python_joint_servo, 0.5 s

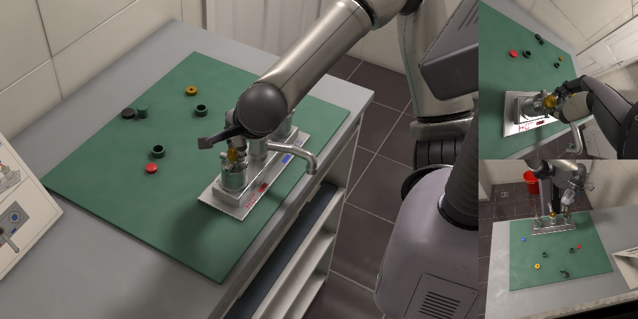R joints 153 29 47 124 -76 -85 127, 409 -116 121, 0 0 -100, 57 -82 0, 13, tips 9 27 104, 19 55 105, 5 50 104, -8 36 47. Torso joints 611. Camera 148 544 815, 26 -66 -71, -93 -37 1
arm.servo_j([2.674, 0.499, 0.828, 2.163, -1.321, -1.490, 2.212])
arm.gripper.move(0.013)
arm.move_thumb(0.009, 0.027, 0.104)
arm.move_index(0.019, 0.055, 0.105)
arm.move_middle(0.005, 0.050, 0.104)
arm.move_ring(-0.008, 0.036, 0.047)
torso.move(0.611)

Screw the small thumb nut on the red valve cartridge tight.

arm.servo_j([2.666, 0.479, 0.829, 2.140, -1.306, -1.495, 2.230])
arm.gripper.move(0.012)
arm.move_thumb(0.009, 0.026, 0.103)
arm.move_index(0.019, 0.057, 0.105)
arm.move_middle(0.005, 0.049, 0.103)
